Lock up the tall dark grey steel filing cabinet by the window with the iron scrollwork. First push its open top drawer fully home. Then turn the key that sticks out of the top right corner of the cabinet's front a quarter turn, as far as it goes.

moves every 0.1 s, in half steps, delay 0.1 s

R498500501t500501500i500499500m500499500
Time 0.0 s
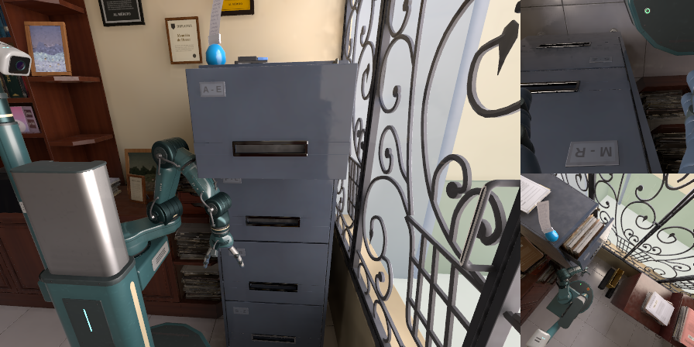C519 R466641420500600500400500509106t500437622i510562623m490562623e428546439

R499500503500494494500t500509500i500491500m500491500
R502504506500484483500t500512500i500488500m500488500
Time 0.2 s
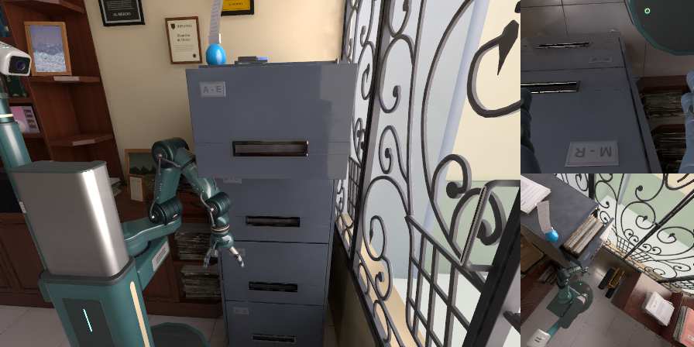C519 R466641420501600500400501508106t500437622i510562623m490562623e428546439

R507504506501474474500t500511500i500489500m500489500
R510500505501468470500t500509499i500490499m500490499
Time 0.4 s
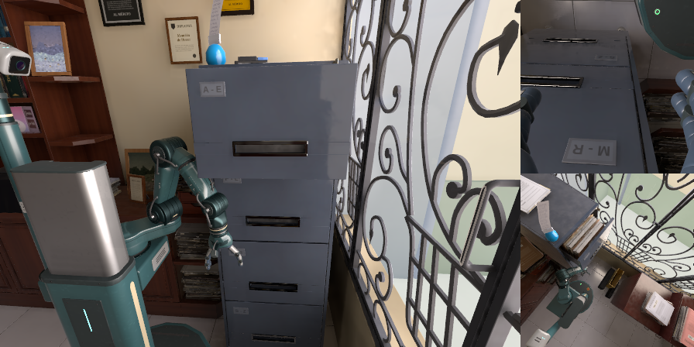C519 R467641421508600501400508500093t500446623i510553624m490553624e426545440

R515494499503466467500t500507499i500490499m500490499e481498505
R519488493502464465500t500506500i500489500m500489500e484502504
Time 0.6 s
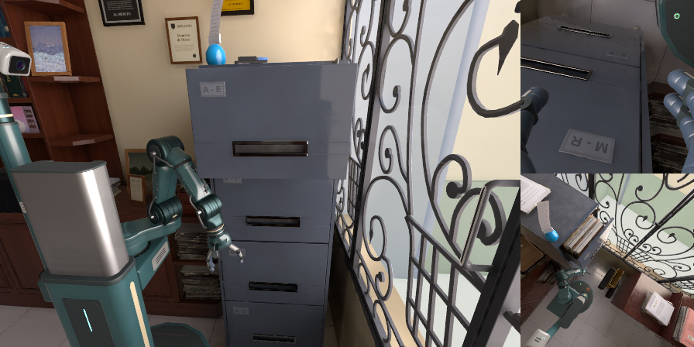C519 R469641421520598503403520488082t500451622i510548623m490548623e423544440

R522482490499464464500t500506500i500488500m500488500e485502499
R525478486499462464500t500506500i500494500m500494500e490504491
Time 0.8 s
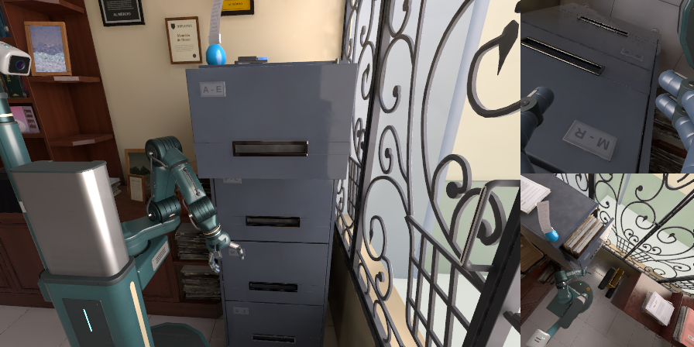C519 R471640420532594508409533476073t500454622i510541623m490541623e422544441

R529470481501460461500t500507500i500495500m500495500
R531462474501458457500t500508500i500496500m500496500
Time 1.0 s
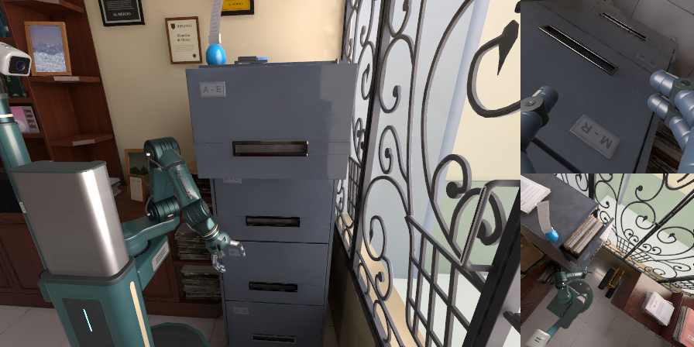C519 R474637419543589513419545463064t500458622i510537623m490537623e421545440

R529454470500456455500t500505500i500499500m500499500
R528448466502454454500t500506500i500492499m500492499
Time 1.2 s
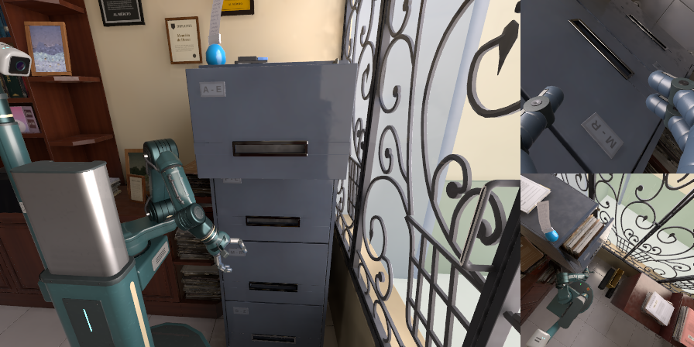C519 R478632416554581522434557452058t500462622i510535623m490535623e421546436

R526444461502454452500t500500499i500498500m500498500
R524440455502452452500t500503500i500497500m500497500
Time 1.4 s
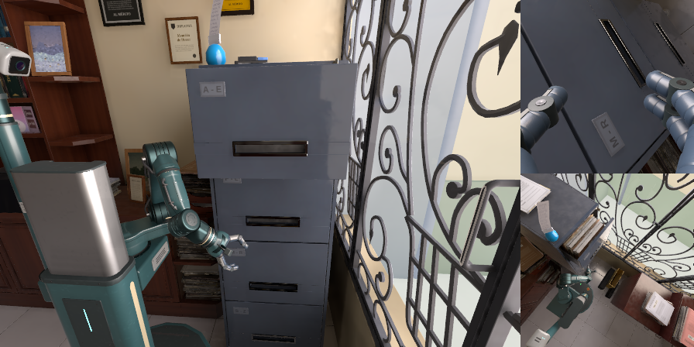C519 R481626412563571533454568442053t500464622i510532623m490532623e422547431

R520440450502452454500t500516498i500489499m500489499
R517440447502454454500t500502500i500501500m500501500
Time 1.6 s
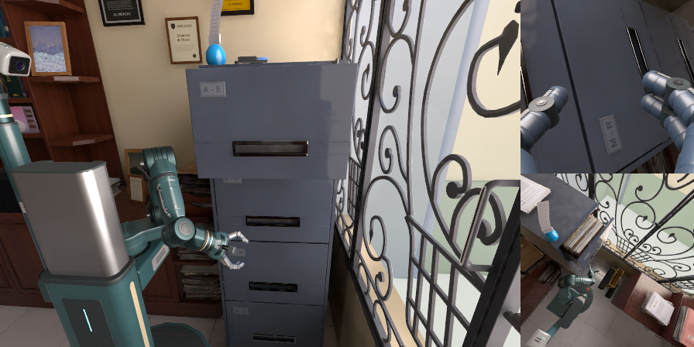C519 R484619407567559545478574437052t500465622i510531623m490531623e424548423

R514444446501458457500
R510450445501462461500
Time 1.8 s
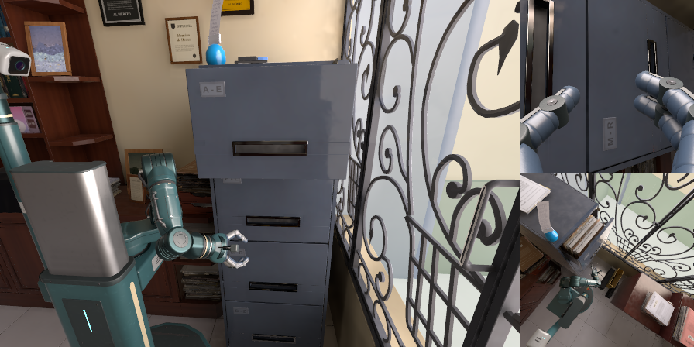C519 R486612401568547557501576435041t500472622i510527623m490527623e427551414

R505458451503466469500
R502468461504474475500
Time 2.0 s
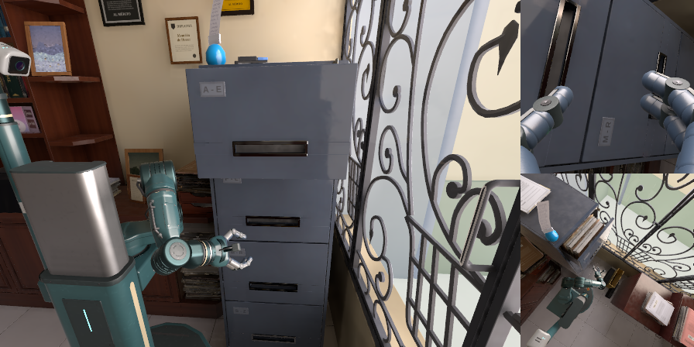C519 R487606395565538566520575437050t500467622i510531623m490531623e430555405

R501480478501484485500
R500492494500494494500
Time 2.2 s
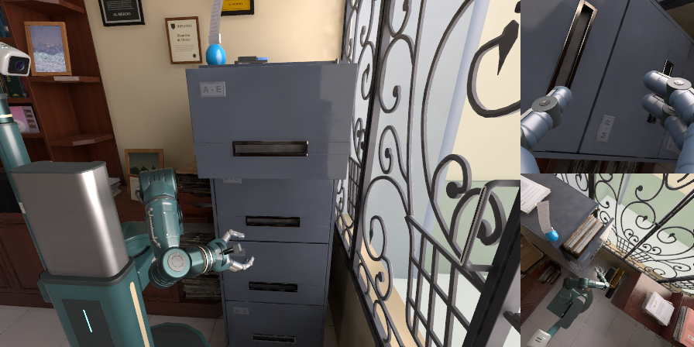C519 R488603391562532572532573440051t500467622i510532623m490532623e432558398

hold
hold
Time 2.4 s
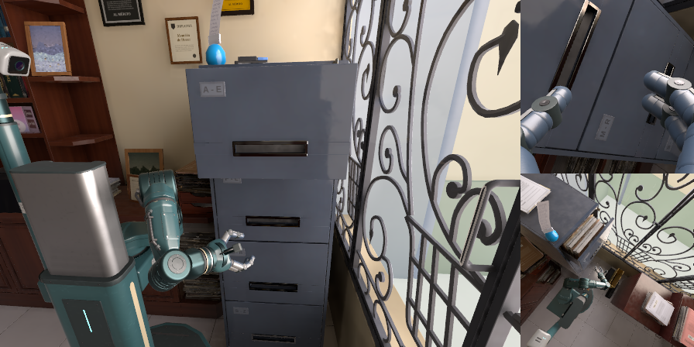C519 R488603390561531573534573440051t500467622i510532623m490532623e433559397

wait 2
R497500503
hold
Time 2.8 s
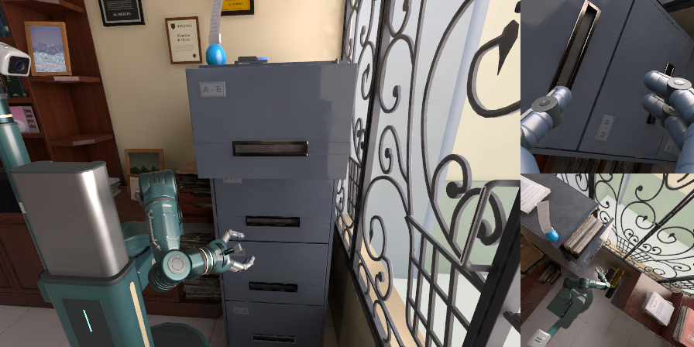C519 R488603390561531572533573440051t500467622i510532623m490532623e433559397

R497498503
hold
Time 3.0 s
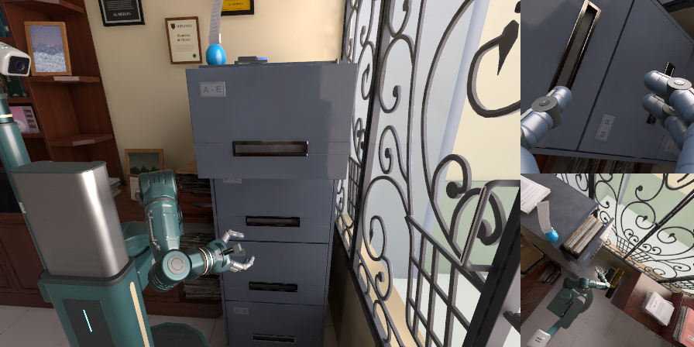C519 R487603391561531572533573440051t500467622i510532623m490532623e432559397

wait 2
R499498503
R499492503e501492497
R499486503e501486497
